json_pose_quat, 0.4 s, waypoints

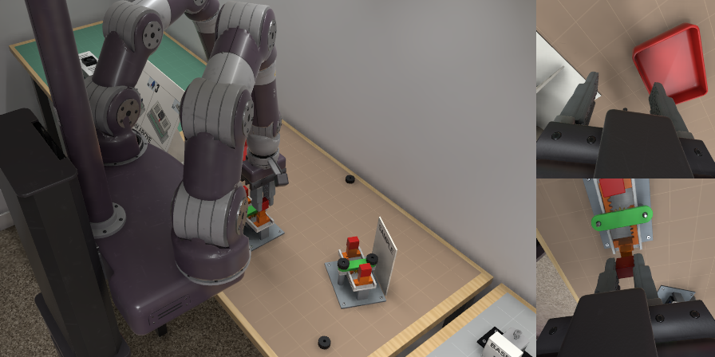R 313 7 124, 0 0 -100, 100 0 0, 22. L 422 322 75, 0 0 -100, 70 -71 0, 68. Base. Camera -259 -756 1001, 47 60 -65, 80 -60 1
{"right": {"position": [0.313, 0.007, 0.124], "rotation": [0.000, -0.708, -0.706, 0.001], "gripper": 0.022}, "left": {"position": [0.422, 0.322, 0.075], "rotation": [0.002, 0.926, 0.379, -0.001], "gripper": 0.068}, "base": [0.000, 0.000, 0.000]}

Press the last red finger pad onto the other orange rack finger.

{"right": {"position": [0.315, 0.009, 0.123], "gripper": 0.000}}
